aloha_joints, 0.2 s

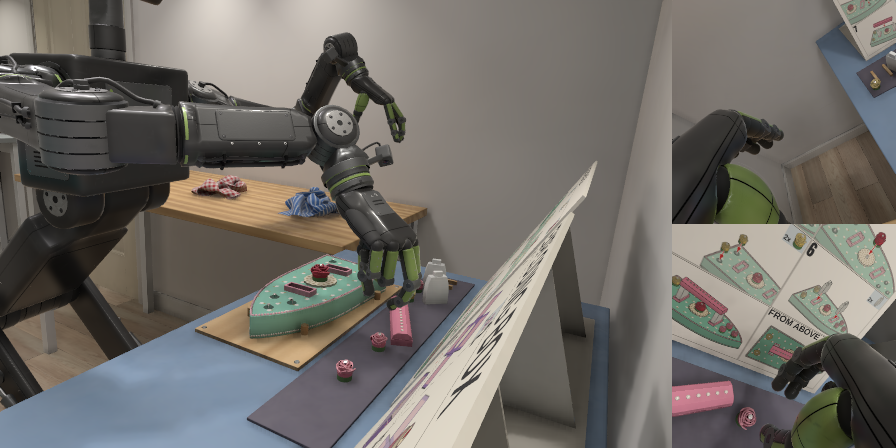R joints 85 23 -85 71 -129 79 -108, 649 -139 868, -2 0 -100, 94 -35 -2, 31, tips 16 24 124, 23 69 125, 6 70 125, -10 40 66, -21 39 59. L joints 62 66 -23 111 72 -102 29, 451 369 1045, 0 0 -100, -100 0 0, 96, tips 15 12 123, 21 -106 124, 4 -106 125, -13 -107 122, -28 -104 102. Torso joints 331. Base. Camera 809 -707 1104, -37 90 -24, 92 39 6
[1.085, 1.159, -0.395, 1.946, 1.249, -1.773, 0.511, 1.00, 0.015, 0.012, 0.123, 0.021, -0.106, 0.124, 0.004, -0.106, 0.125, -0.013, -0.107, 0.122, -0.028, -0.104, 0.102, 1.481, 0.399, -1.488, 1.247, -2.255, 1.377, -1.889, 0.32, 0.016, 0.024, 0.124, 0.023, 0.069, 0.125, 0.006, 0.070, 0.125, -0.010, 0.040, 0.066, -0.021, 0.039, 0.059, 0.331, 0.000, 0.000, 0.000]

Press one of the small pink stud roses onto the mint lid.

[1.085, 1.160, -0.394, 1.946, 1.250, -1.773, 0.511, 1.00, 0.015, 0.012, 0.123, 0.021, -0.106, 0.124, 0.004, -0.106, 0.125, -0.013, -0.107, 0.122, -0.028, -0.104, 0.102, 1.437, 0.396, -1.512, 1.245, -2.295, 1.334, -1.853, 0.32, 0.015, 0.024, 0.124, 0.023, 0.069, 0.125, 0.006, 0.070, 0.125, -0.010, 0.040, 0.066, -0.021, 0.039, 0.059, 0.331, 0.000, 0.000, 0.000]
